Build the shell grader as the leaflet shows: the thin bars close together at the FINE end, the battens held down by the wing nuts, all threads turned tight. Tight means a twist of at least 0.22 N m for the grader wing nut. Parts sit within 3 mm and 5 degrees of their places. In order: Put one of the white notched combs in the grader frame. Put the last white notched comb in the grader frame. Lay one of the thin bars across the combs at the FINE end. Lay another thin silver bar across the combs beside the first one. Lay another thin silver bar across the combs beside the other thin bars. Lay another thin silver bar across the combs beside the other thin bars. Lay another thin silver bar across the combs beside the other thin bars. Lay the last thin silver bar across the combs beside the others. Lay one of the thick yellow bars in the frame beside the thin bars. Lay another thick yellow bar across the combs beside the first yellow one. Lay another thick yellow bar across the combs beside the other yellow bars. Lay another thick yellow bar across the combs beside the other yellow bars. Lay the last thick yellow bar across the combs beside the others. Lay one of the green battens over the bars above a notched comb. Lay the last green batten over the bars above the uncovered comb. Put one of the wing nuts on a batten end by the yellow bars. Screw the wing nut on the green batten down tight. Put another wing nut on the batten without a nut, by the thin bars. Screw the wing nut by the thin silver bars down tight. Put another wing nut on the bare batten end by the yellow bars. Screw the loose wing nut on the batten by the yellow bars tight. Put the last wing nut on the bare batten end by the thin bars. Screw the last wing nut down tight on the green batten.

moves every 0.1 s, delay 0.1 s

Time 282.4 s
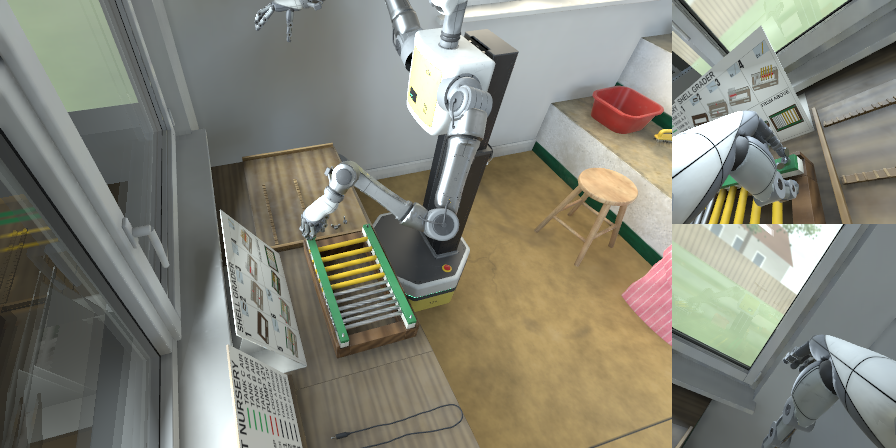C546 R443650641458590488410457490104t509490633i525612635m507613635r489613631e542604717 L482744476500600500582500558027t514477634i515415636m506453580r489457571e581731470

L513499513500496500500i502506500
L516500503500496500500i502508500
L515500493500496500500i501509499
L511499485500496500500i500509499
L506500481500495500500i500507499
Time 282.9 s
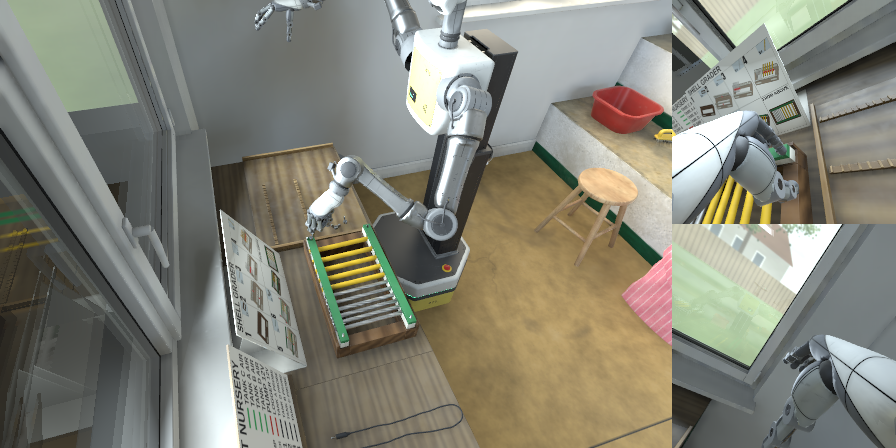C546 R443650642458590488410457490104t509490633i525612635m507613635r489613631e542604717 L488744478499600500577501563024t514477634i517420636m506453580r489457571e585733471

L499500481500495500500i499503499
L493500483500495500500i499499500
L488500490500495500500i498496500e486494499
L485500499500495500500i498493501
L485500509500495500500i498492501
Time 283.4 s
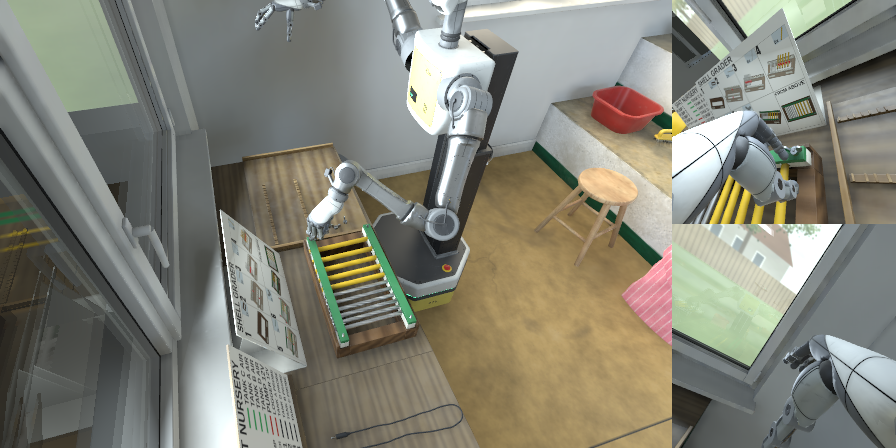C546 R443650641458590488410457490104t509490633i525612635m507613635r489613631e542603717 L485744471500600500571500570020t514477634i517428634m506453580r489457571e581731471

L487500517500496500500i499492501
L492499521500496500500i500493501
L498499524500496500500i500494501
L505499520500496500500i501502500
L512500513500496500500i501506500
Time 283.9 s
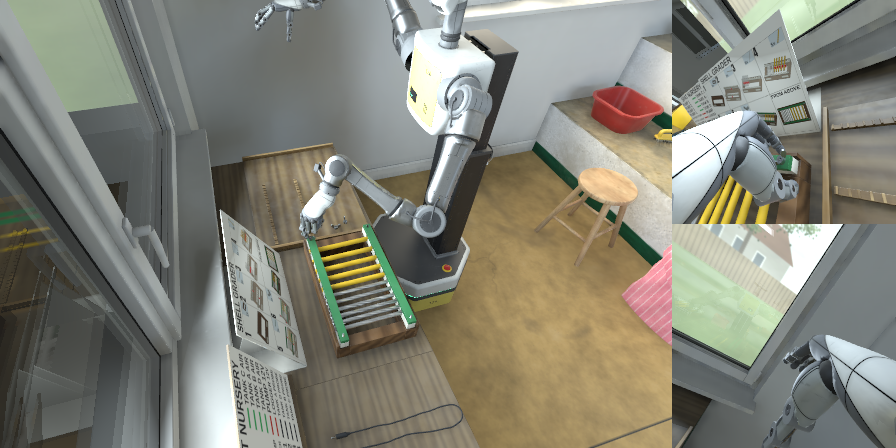C546 R442650641458590488410457490104t509490633i525612635m507613635r489613631e542604717 L481745480500600500565500576028t514477634i515413636m506453580r489457571e574733477

L516500503500496500500i501508500
L516499493500496500500i501510500
L513500485500496500500i501509499
L509500481500495500500i500507499
L502500480500495499500
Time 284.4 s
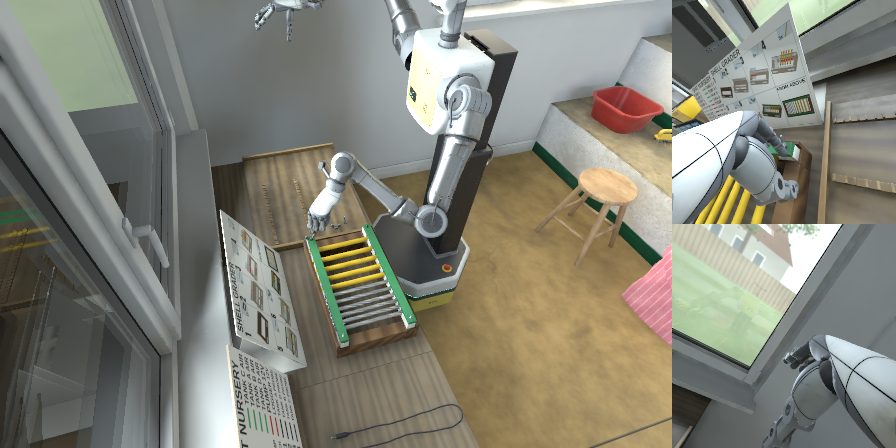C546 R443650642458590488410457490104t509490633i525612635m507613635r489613631e542604717 L487745478499600500559501580022t514477634i518425635m506453580r489457571e579735476

L495500482500495499500i498498500
L488500490500495500500i498495501e487494499
L484500499500495500500i498493501e482495503
L484500508500495500500i499492501e479498508
L485499516500496501500i499493501
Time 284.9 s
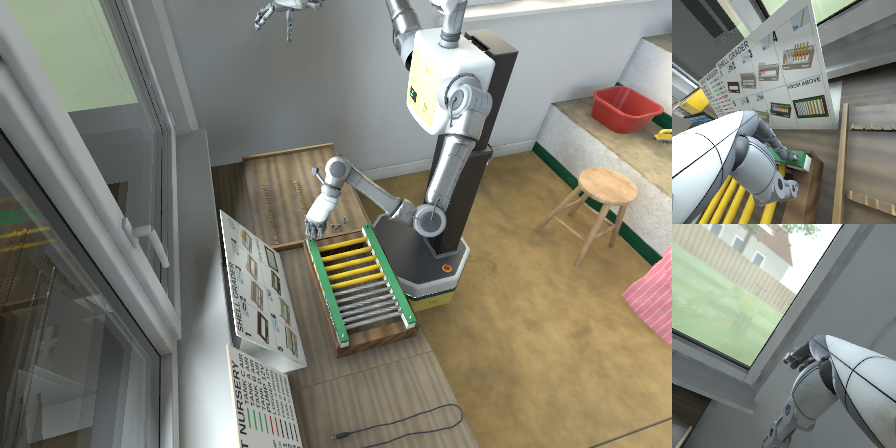C546 R443650641458590488410457490104t509490633i525612635m507613635r489613631e542603716 L482745473501600500551500586021t514477634i516426635m506453580r489457571e572733477

L489499520500496501500i500494500
L495500521500496500500
L504500518500496500500
L511499512500496500500i502507500
L516499504501496500500i501509500
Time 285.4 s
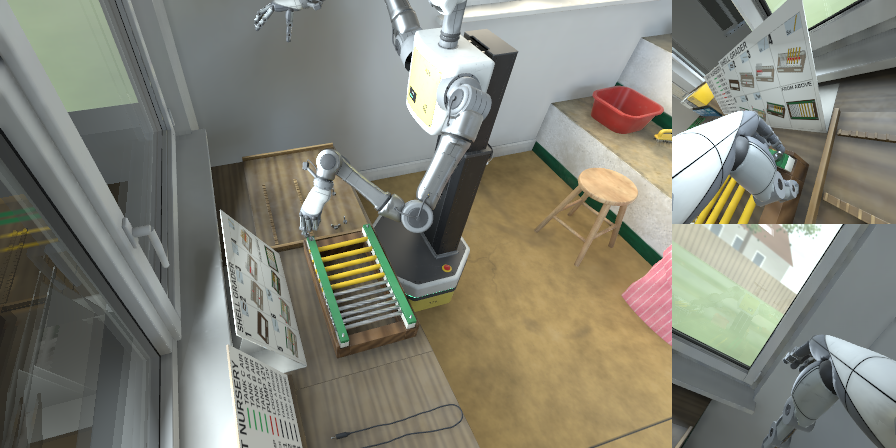C546 R442650641459590488410457490104t509490633i525612635m507613635r489613631e542604717 L480745482500600499544501590028t514477634i515414636m506453580r489457571e567735483

L516499494501496500500i501510499e507510510
L512496490500497500500t501495500i500502500e499519531
L507492494t501492500i499501500e488523552
L503492494t502490500i499501501e484516545
L498492489499498499500t501495500i498504500e486502519
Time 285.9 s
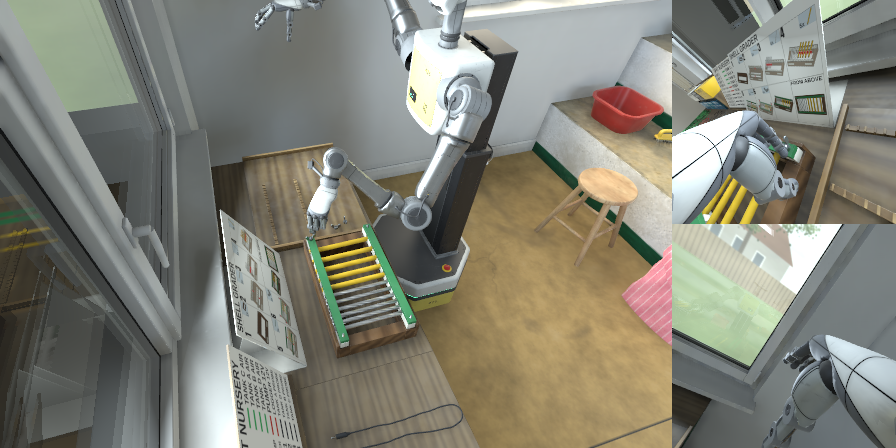C546 R443650642458590488410457490104t509490633i525612635m507613635r489613631e542604717 L485743480499600501540499591017t515472635i518424635m506453580r489457571e566743500

L493494484t501496500i499507500
L490496481t501496500i499504500
L490497483i500505500
L492497488t500499500i500501500
L496498493t501490497i502511497m500500499r500500499
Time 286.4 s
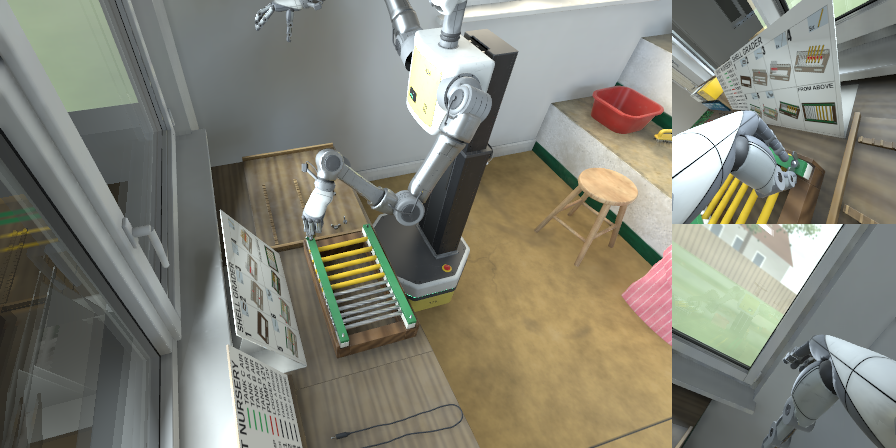C546 R443650641458590488410457490104t509490633i525612635m507613635r489613631e542604717 L480741472501600500539500592006t516464634i517432635m506453580r489457571e561740498

Lt500499500i500501500m500500501r500500501
Lt500497499i500503499m500500501r499500500
Lt501490497i501509497m500500498r500500498
Lt499501500i499499500m501500500r500499500
L501501499t499506502i499496502m500500501r500500501
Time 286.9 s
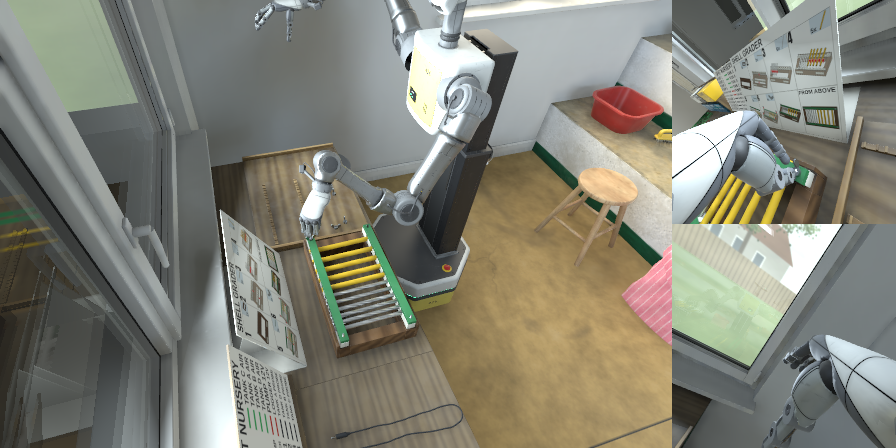C546 R443650642458590488410457490104t509490633i525612635m507613635r489613631e542604717 L479740471500600500539500592000t518456632i518441633m506453579r489457570e561740497

L500504499
L500507499500498501500t499504501
L501509500500495501500
L501508500500494500500
L501506500500495500500
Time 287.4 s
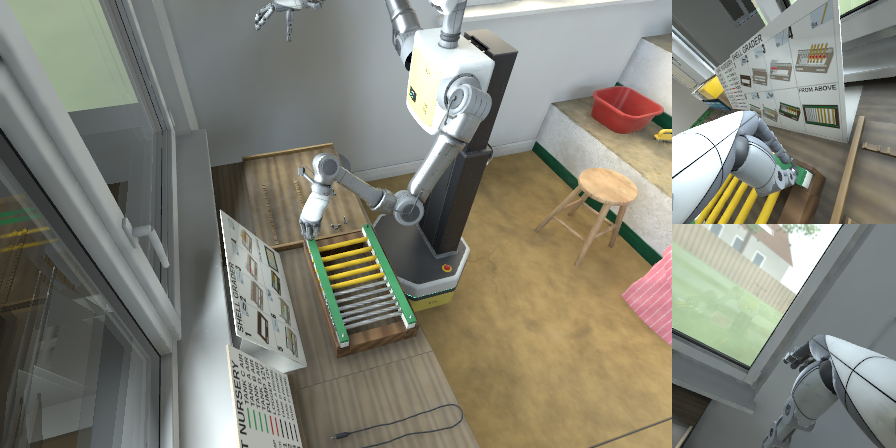C546 R443650642458590488410457490104t509490633i525612635m507613635r489613631e542604717 L479743471500600500536500593004t516464635i517435636m507453581r489457571e562740499

L501504500500508500500
L501502500500528500500e522503481
L502500499500543500500
L502499499501548501500
L502499499501548501500
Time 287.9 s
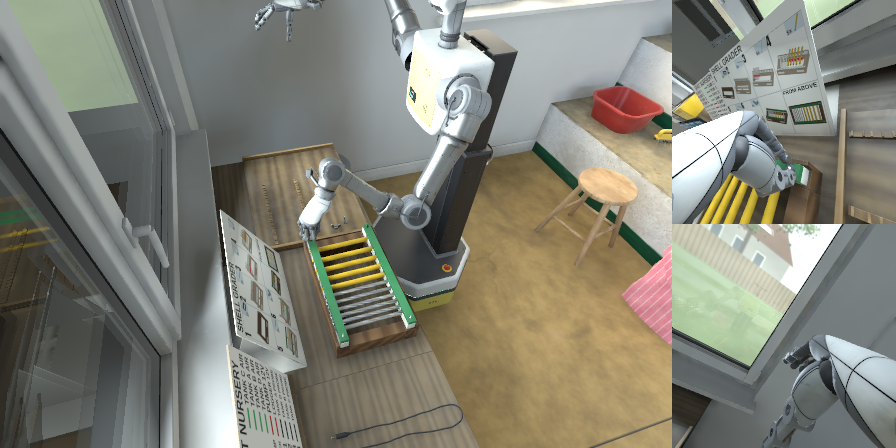C546 R443650642458590488410457490104t509490633i525612635m507613635r489613631e542604717 L479745471501600499563500578005t516464635i517434636m507453581r489457571e569742493

L501499499501548501500
L501499499501549501500i500502499
L501498499501549501500
L501499499501549501500i500503499
L501499499501549501500
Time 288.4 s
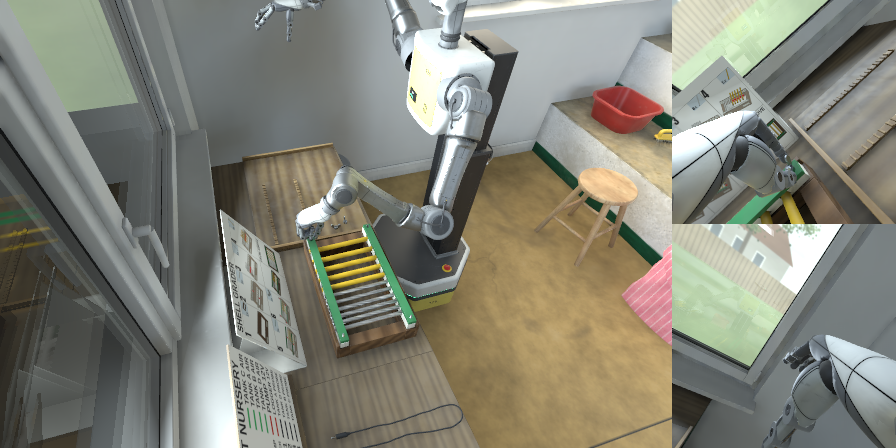C546 R443650642458590488410457490104t509490633i525612635m507613635r489613631e542604717 L479745471501600499600499501006t516465635i516433636m507453581r489457571e581734475

L501498499501541501500
L500498499501527501500t500499499i501505499
L500498499501515501500t500499499i501506499
L500498499501507500500
Lt500498500i501507499
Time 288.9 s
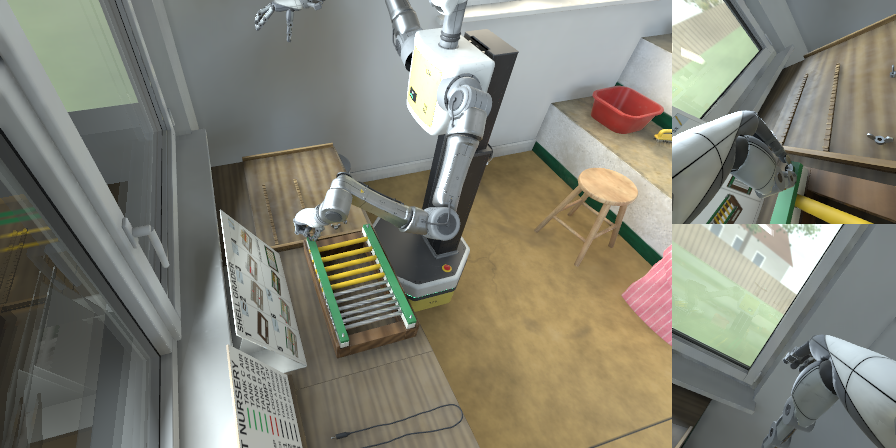C546 R443650641458590488410457490104t509490633i525612635m507613635r489613631e542604717 L479745471500600500583500444006t516465634i516432636m507453581r489457571e580724464

L500498499500502500500i501507498
Li501508498
Lt500502500i501504498
Lt499506499i501500497
Lt498511499i501495497
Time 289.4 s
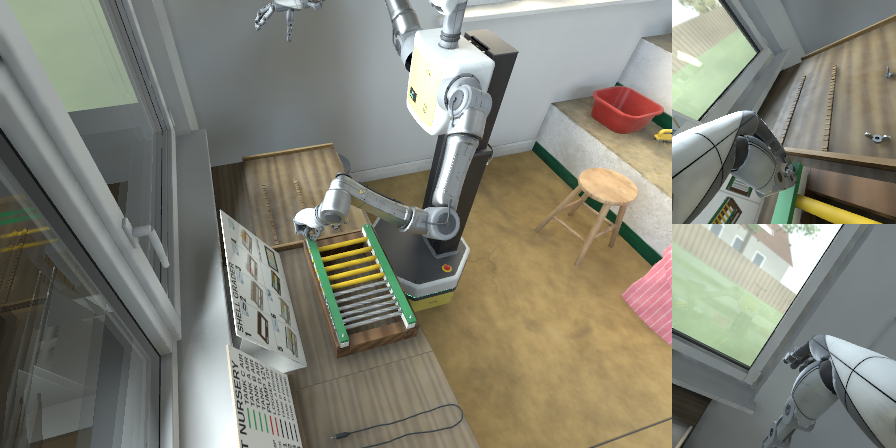C546 R443650641458590488410457490104t509490633i525612635m507613635r489613631e542604717 L479745471500600501583500444006t516465634i516432636m507453581r489457571e579724464

Lt498516499i501491498
Lt497518500i501490500
L501498499t498513500i500492501
Lt500501501i499497502
Lt501496501
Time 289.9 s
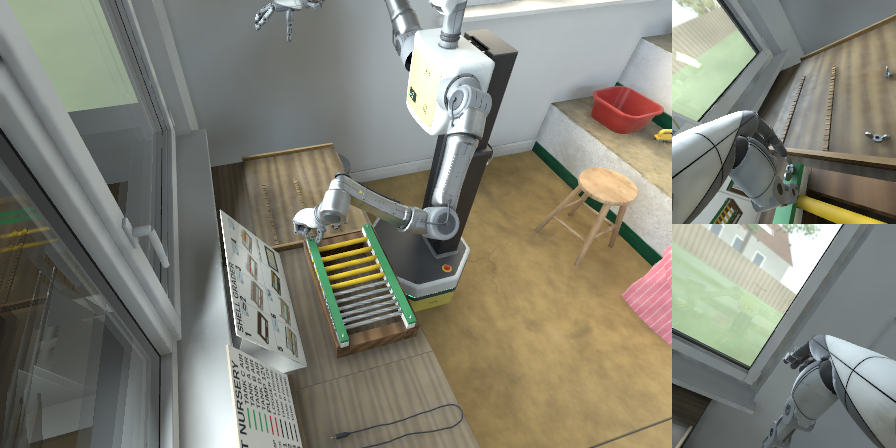C546 R443650641458590488410457490104t509490633i525612635m507613635r489613631e542604717 L479745470500600500582500443031t513484633i517420634m506453581r489457571e579723464

Lt501494501
hold
hold
L501493500
L501486500t500499500i499502500
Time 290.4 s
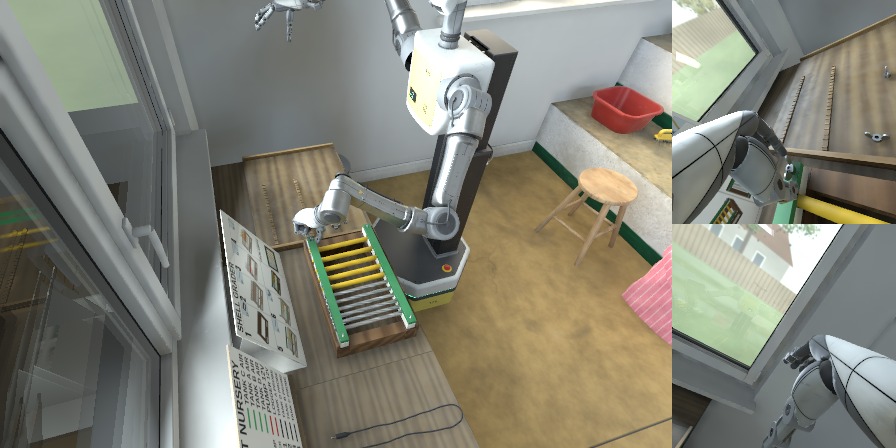C546 R443650641458590488410457490104t509490633i525612635m507613635r489613631e542604717 L479745470500600500582500443025t514478634i517420636m506453580r489457572e579723464

L501477500t501496500i500505500
L502473502500501500500t501492500i500508500
L504481507500507500500t501490500i500511500e493493498
L507493512500513500500t500498500i500503500e494497500
L509502515500517500500t501489497i501512497m500500498r500500498
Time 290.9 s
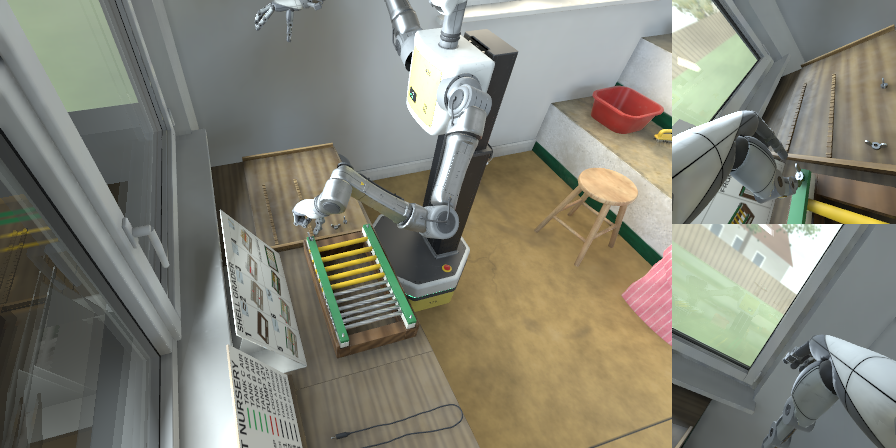C546 R443650641458590488410457490104t509490633i525612635m507613635r489613631e542604717 L480735472500600500578500437012t515469634i516430636m506453580r489457572e577719462

L510505517500519500500t500499500i500503500m500500499r501500500
L510507518500519500500t500498500i500503500m500500501
L510507518501519500500t500500501m500500501r500500501
L510507517501519499500t501489497i502511496m500500499r500500499
L510507517500519499500t502475491i504525490m500500496r500500497
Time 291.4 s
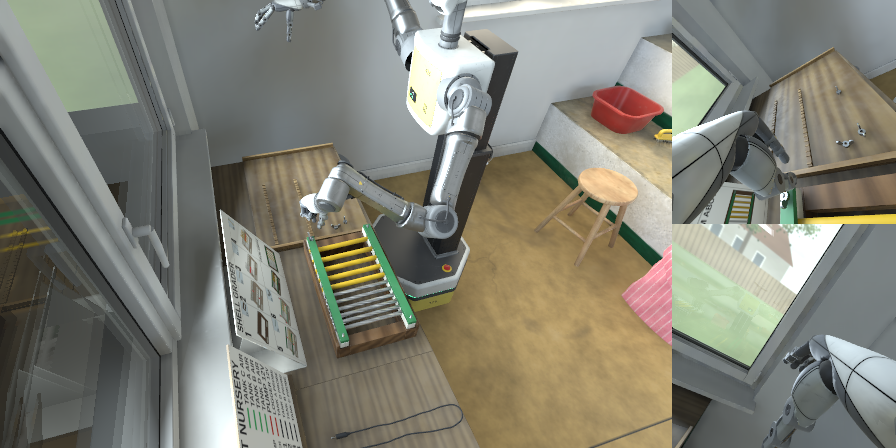C546 R443650641458590488410457490104t509490633i525612635m507613635r489613631e542604717 L485739481500600500552500415005t516465634i517435635m507453580r489457571e576719462

L509507517500519500500t499502501i499497501m500500501r500500501
L510507517500519500500t499495499i500502500m500500499r500500499
L511510519501519500500t498508502i498490503m500500502r500500502
L511513520501518500500e496499501
L512518521500514499500t499507502e501498498
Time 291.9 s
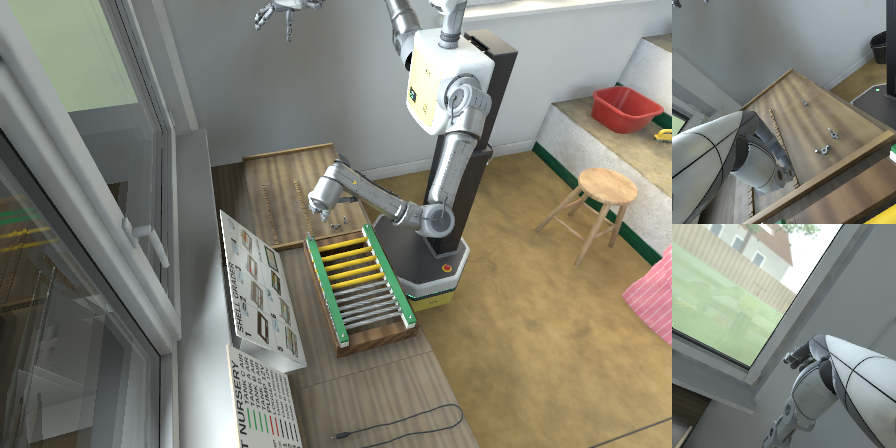C546 R443650641458590488410457490104t509490633i525612635m507613635r489613631e542604717 L490743489500600500523500403000t517458632i518442633m507453579r490457570e574719462

L512521520500509499500e504503501
L512525520500505500500
L511525518500503500500
L508520514
L505513509
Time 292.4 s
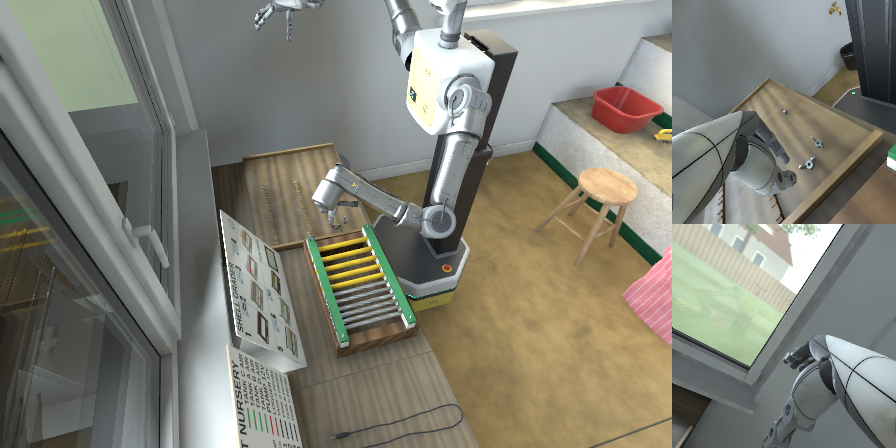C546 R443650641458590488410457490104t509490633i525612635m507613635r489613631e542604717 L496756501501600500506500400005t516465634i517435635m507453580r490457572e578723465

L503507504
hold
hold
hold
L502503500
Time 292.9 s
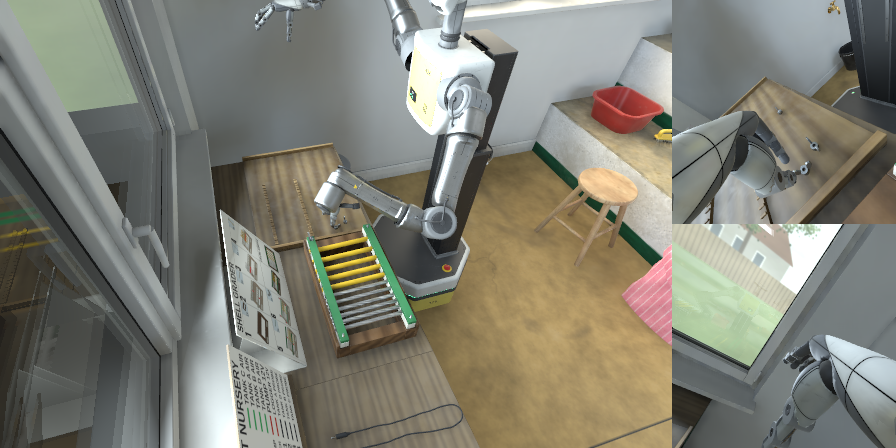C546 R443650641458590488410457490104t509490633i525612635m507613635r489613631e542604717 L497759502500600500506500400005t516465634i517435635m507453580r490457572e579725465

L502508500
L502511500
L501511499
L501509500
L501508500
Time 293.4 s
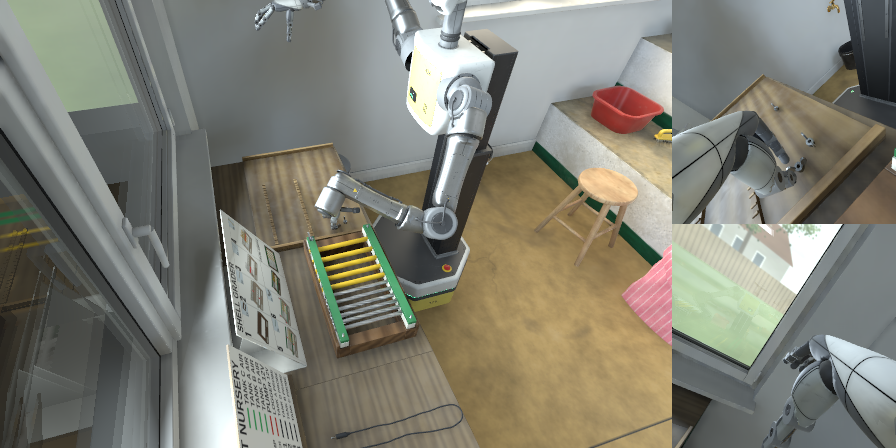C546 R443650641458590488410457490104t509490633i525612635m507613635r489613631e542604717 L497764502501600500506500400005t516465634i517435635m507453580r490457572e580726466

hold
hold
L501499500
Lt500496500i500502500
Lt501495500i501504500
Lt501495500
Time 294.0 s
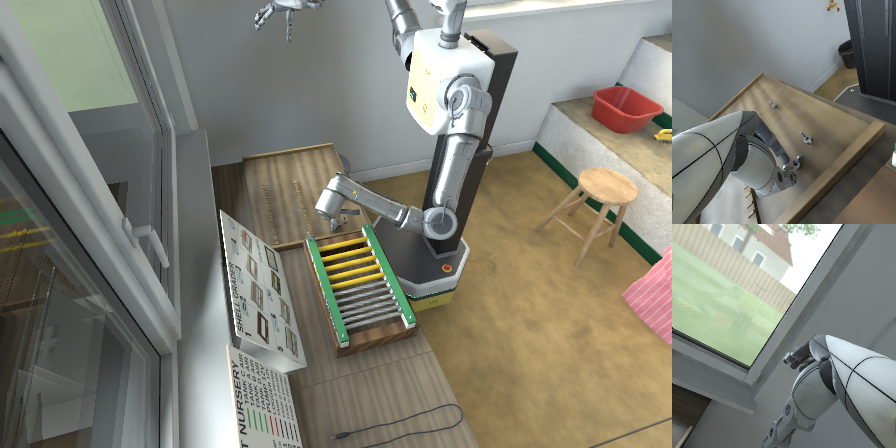C546 R443650641458590488410457490104t509490633i525612635m507613635r489613631e542604717 L497766502500600500506500400002t516463634i517436635m507453580r490457572e580727467

Lt501495500i501504500
Lt501496500i500504500
Lt501496500
Lt500499500i500501500
Lt502485494i503515494m500500499r500500498
